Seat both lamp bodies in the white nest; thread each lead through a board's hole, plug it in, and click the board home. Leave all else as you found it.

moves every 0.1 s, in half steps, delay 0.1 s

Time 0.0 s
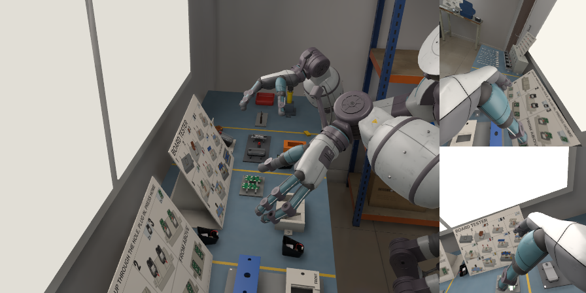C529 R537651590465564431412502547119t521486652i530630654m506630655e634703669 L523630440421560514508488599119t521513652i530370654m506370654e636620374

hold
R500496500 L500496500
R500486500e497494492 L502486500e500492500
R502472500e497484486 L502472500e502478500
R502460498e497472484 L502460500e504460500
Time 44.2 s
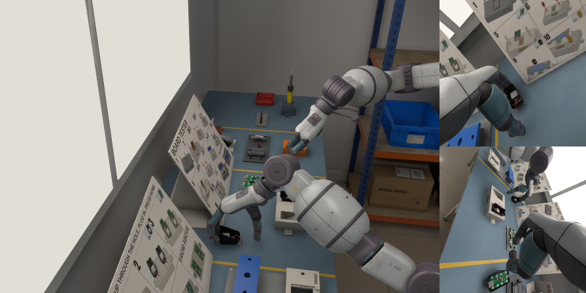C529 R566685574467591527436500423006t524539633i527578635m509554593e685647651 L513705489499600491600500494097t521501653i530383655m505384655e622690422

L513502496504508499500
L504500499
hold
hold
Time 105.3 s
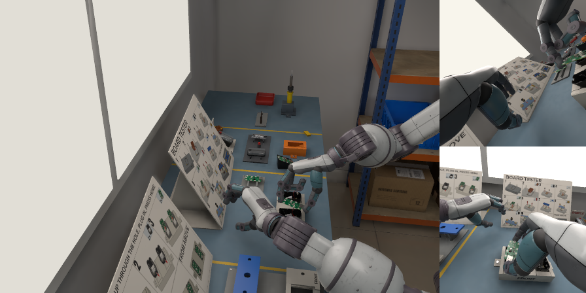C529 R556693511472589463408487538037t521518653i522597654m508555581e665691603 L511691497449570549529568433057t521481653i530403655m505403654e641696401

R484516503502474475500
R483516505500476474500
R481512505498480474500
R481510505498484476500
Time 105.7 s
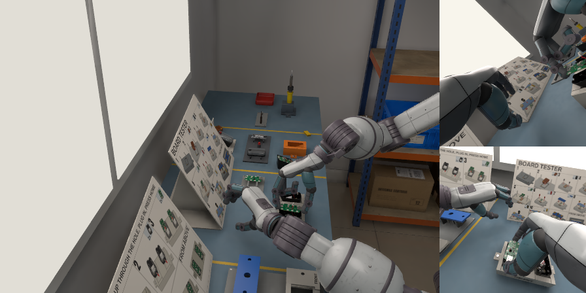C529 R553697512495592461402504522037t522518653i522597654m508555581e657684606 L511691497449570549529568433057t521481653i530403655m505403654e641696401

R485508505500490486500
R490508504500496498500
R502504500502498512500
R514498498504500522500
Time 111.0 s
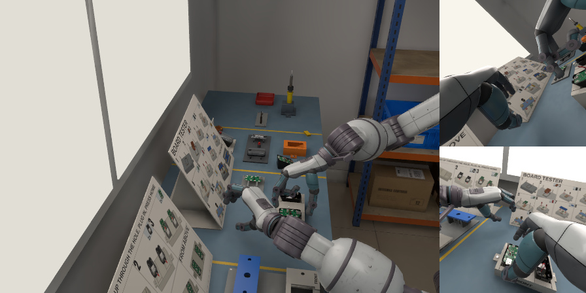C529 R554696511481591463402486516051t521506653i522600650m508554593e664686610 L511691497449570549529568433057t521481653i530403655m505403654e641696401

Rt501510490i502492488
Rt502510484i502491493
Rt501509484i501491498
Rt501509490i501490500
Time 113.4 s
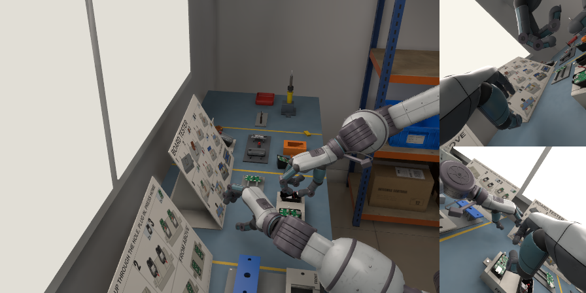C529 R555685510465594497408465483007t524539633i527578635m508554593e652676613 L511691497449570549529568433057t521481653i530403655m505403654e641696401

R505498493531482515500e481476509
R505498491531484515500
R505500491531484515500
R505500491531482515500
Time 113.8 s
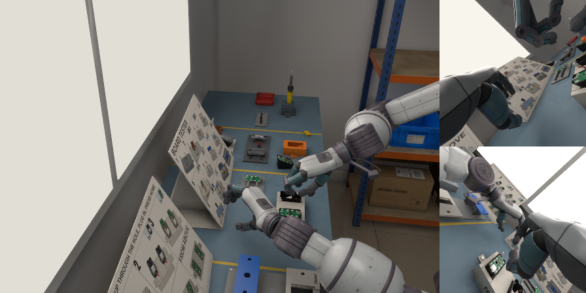C529 R555684509454588513415461464007t524539633i527578635m508554593e649672614 L511691497449570549529568433057t521481653i530403655m505403654e641696401

R505502493531482515500
R503504495531482515500
R503504495531484517500e489480508
R505506493531484517500
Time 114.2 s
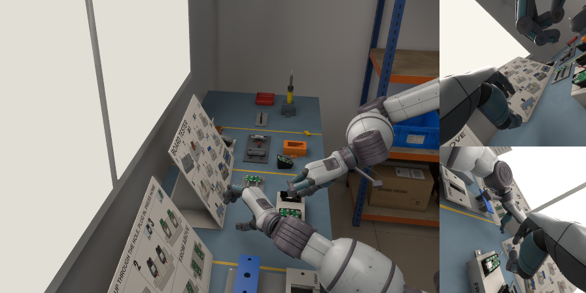C529 R556684508442577525426463444007t524539633i527578635m508554593e647668615 L511691497449570549529568433057t521481653i530403655m505403654e641696401

R505506493531482515500
R505508495531482515500
R503508495531484515500
R503510495531484515500
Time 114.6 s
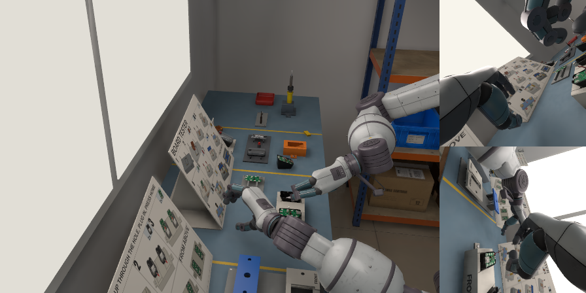C529 R556685507430563533438469428007t524539633i527578635m508554593e645665617 L511691497449570549529568433057t521481653i530403655m505403654e641696401

R503510495531482515500
R504510497531482515500e492480511
R504510497531484515500e490478512
R503510495531484515500
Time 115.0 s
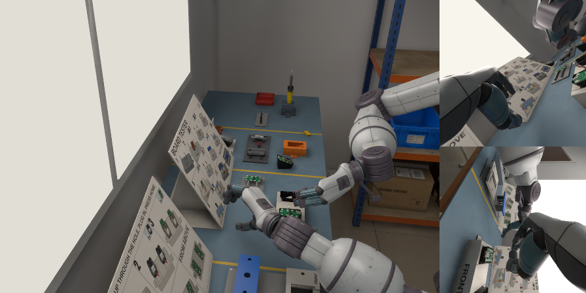C529 R556686507419546537450481415007t524539633i527578635m508554593e644662619 L511691497449570549529568433057t521481653i530403655m505403654e641696401

R503510495531482515500
R504512497531482517500
R504516499531482517500
R502518500531484515500
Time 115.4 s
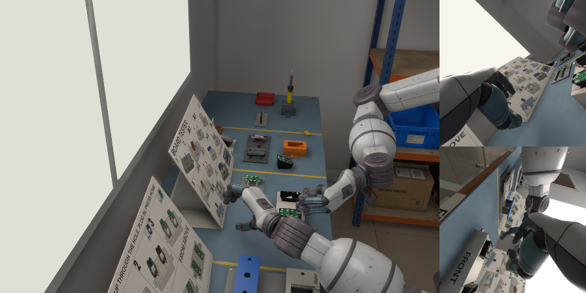C529 R557687506410528535463497407007t524539633i527578635m508554593e643659621 L511691497449570549529568433057t521481653i530403655m505403654e641696401

R502520500529486514500e493484507
R502524498524486512500e495486507
R502524500520488509500
R500516500513492506500
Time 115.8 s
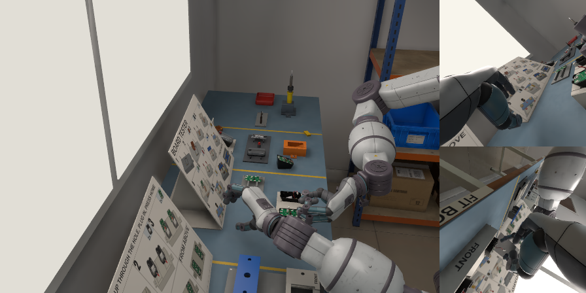C529 R557692505405512529473512405007t524539633i527578635m508554593e642657622 L511691497449570549529568433057t521481653i530403655m505403654e641696401

hold
hold
R502500500500500500500
hold
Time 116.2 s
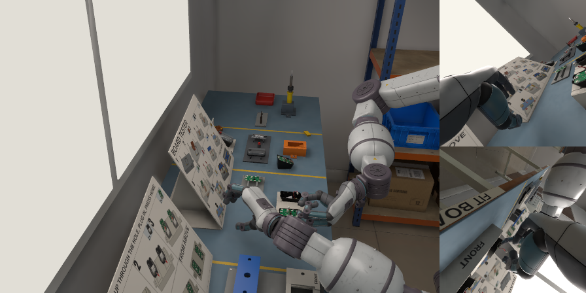C529 R557693505404509527475516405007t524539633i527578635m508554593e643656622 L511691497449570549529568433057t521481653i530403655m505403654e641696401

hold
hold
hold
R487504504
R475508508
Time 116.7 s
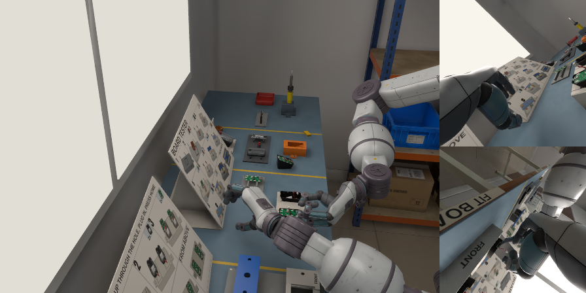C529 R556693506404509527475516405007t524539633i527578635m508554593e643656622 L511691497449570549529568433057t521481653i530403655m505403654e641696401

R473508510
R479506508
R485502505
R487500504
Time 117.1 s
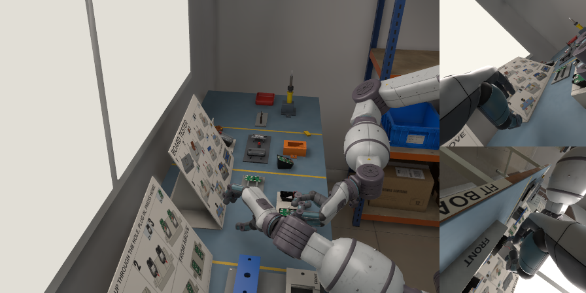C529 R551694507404509527475516405007t524539633i527578635m508554593e642656622 L511691497449570549529568433057t521481653i530403655m505403654e641696401

R492500501
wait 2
R500500500
Rt500501500i500499500
Rt500505500i500496500
hold
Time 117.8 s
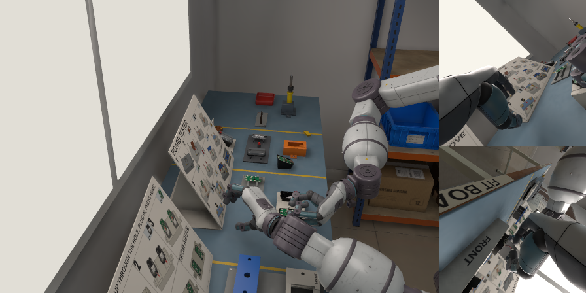C529 R550694508404509527475516405006t524540633i527577635m508554593e642656622 L511691497449570549529568433057t521481653i530403655m505403654e641696401

Ri500495500
Rt500503500i501495500
Ri501495500
Rt500503500i501495500
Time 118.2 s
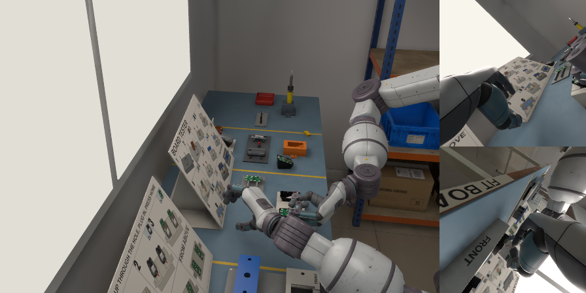C529 R550694508404509527475516405000t524545633i527571635m508554593e642656622 L511691497449570549529568433057t521481653i530403655m505403654e641696401

Rt500503500i500495500
Rt500504500
Rt500504500
Rt500500499
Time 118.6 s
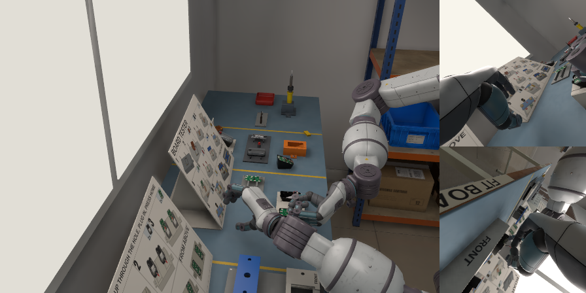C529 R550694508404509527475516405000t524548634i528567636m508554593e642656622 L511691497449570549529568433057t521481653i530403655m505403654e641696401

Rt501501498i501497498m500500497
Rm500499496
Rt500503499m500499496
Rm500500496
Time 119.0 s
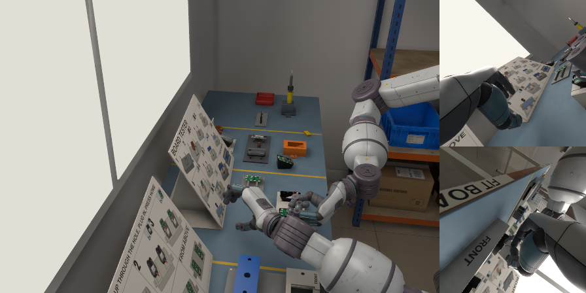C529 R550694508404509527475516405000t524547633i528566635m509554590e642656622 L511691497449570549529568433057t521481653i530403655m505403654e641696401

Rm500500496
hold
R500500500500500498500t500504498i500496499m500501498e494490503
R496498503496500490500t501506497i501495498m500501497
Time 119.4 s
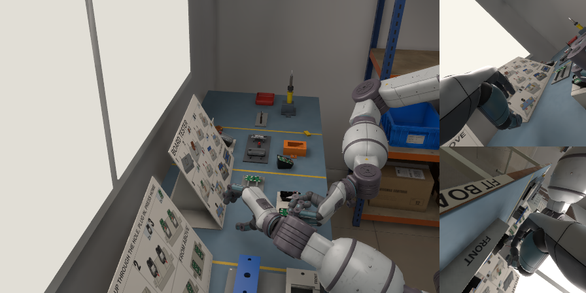C529 R550694508404509527475516405000t524547634i528566635m509554586e642655622 L511691497449570549529568433057t521481653i530403655m505403654e641696401

R492496503491502483500t501507497i501494497m500500497
R490498504488506474500m500500496
R489496506485506468500
R487496506482506464500m500501497e479458508
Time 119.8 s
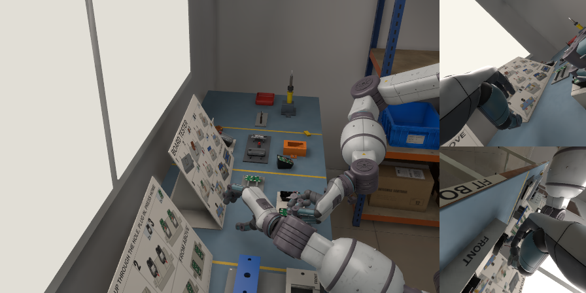C529 R549694508407524528474513404000t524547634i528566636m509555581e639651623 L511691497449570549529568433057t521481653i530403655m505403654e641696401

R487498508482506462500
R487496508484506462500
R489498508484506462500
R491498508484506464500
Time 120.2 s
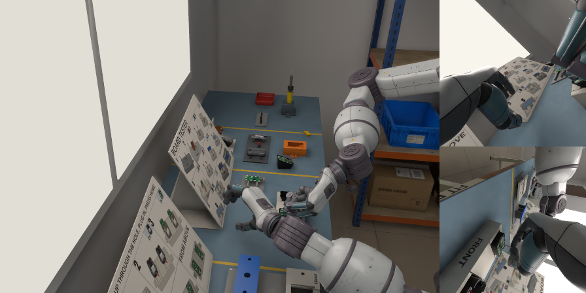C529 R547695510418551527473507404000t524548634i528566636m509555579e635642625 L511691497449570549529568433057t521481653i530403655m505403654e641696401

R495498505484504464500
R494496503484504462500e478446504
R494496503486504462500
R494498503486504462500
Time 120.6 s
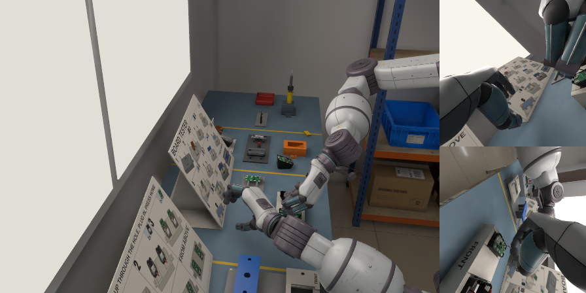C529 R547695510435573522470503405000t524548634i528566636m509555579e631632626 L511691497449570549529568433057t521481653i530403655m505403654e641696401

R494500503486504462500
R495500505486504462500
R495502505486502462500
R497502505486502462500
